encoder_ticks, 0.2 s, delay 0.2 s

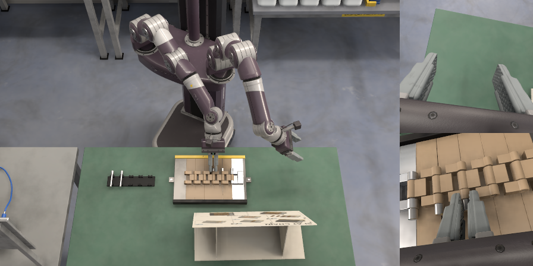R joints -61 49 50 18 -49 33 -109, 461 341 37, 64 30 -70, 43 -90 0, 11. L joints 45 28 14 90 123 -49 109, 300 632 162, -29 61 -74, 91 42 -1, 77. Torso joints 670. Base. Camera 1252 697 1775, -46 -24 -86, -43 90 -2
1356,2606,2619,2254,1487,2424,807,11,2562,2364,2202,3071,3444,1493,3291,77,670,0,0,2048

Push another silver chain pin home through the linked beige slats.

1354,2614,2618,2244,1475,2431,820,25,2562,2365,2202,3070,3444,1493,3291,77,670,0,0,2048
